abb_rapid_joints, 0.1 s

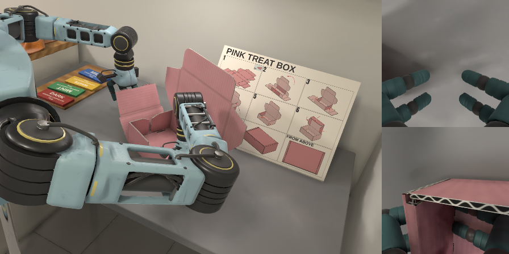R joints 73 22 -86 87 71 -105 -27, 455 -116 2, -9 -31 -95, -6 95 -30, 9, tips 19 -10 105, 19 16 110, -19 15 109, -19 -9 104. L joints 74 61 -78 107 81 -90 -42, 460 270 52, 1 0 -100, -6 100 0, 38, tips 19 28 112, 19 -27 111, -19 -27 112, -19 27 112. Torso joints 587. Base. Camera -2 -638 633, 54 65 -54, 81 -58 11
T_ROB_R: MoveAbsJ [72.7,22.1,-86.3,87.5,71.4,-104.8,-27.5], vmax, fine, tool0;
T_ROB_R: g_MoveTo 9.5;
T_ROB_R: Set_thumb [18.6,-9.6,105.0];
T_ROB_R: Set_index [18.6,16.1,110.5];
T_ROB_R: Set_middle [-18.6,15.5,108.6];
T_ROB_R: Set_ring [-18.6,-9.4,103.9];
T_ROB_L: MoveAbsJ [73.9,61.0,-78.1,106.8,81.5,-89.9,-41.5], vmax, fine, tool0;
T_ROB_L: g_MoveTo 38.3;
T_ROB_L: Set_thumb [18.5,27.6,111.9];
T_ROB_L: Set_index [18.6,-26.9,111.5];
T_ROB_L: Set_middle [-18.6,-27.3,111.6];
T_ROB_L: Set_ring [-18.6,27.1,111.5];
Set_torso [586.9];
Set_base [0.0,0.0,0.0];

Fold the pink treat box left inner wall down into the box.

T_ROB_R: MoveAbsJ [72.3,21.8,-86.6,86.4,71.5,-104.8,-27.8], vmax, fine, tool0;
T_ROB_R: g_MoveTo 7.3;
T_ROB_R: Set_thumb [18.6,-5.6,98.0];
T_ROB_R: Set_index [18.6,15.1,109.5];
T_ROB_R: Set_middle [-18.6,20.4,115.6];
T_ROB_R: Set_ring [-18.6,-6.6,101.9];
T_ROB_L: MoveAbsJ [78.3,55.0,-78.9,106.5,83.9,-93.5,-36.0], vmax, fine, tool0;
T_ROB_L: g_MoveTo 38.1;
T_ROB_L: Set_thumb [18.5,27.6,111.4];
T_ROB_L: Set_index [18.6,-27.3,111.6];
T_ROB_L: Set_middle [-18.6,-28.2,111.5];
T_ROB_L: Set_ring [-18.6,27.4,111.6];
Set_torso [585.5];
Set_base [0.0,0.1,0.0];
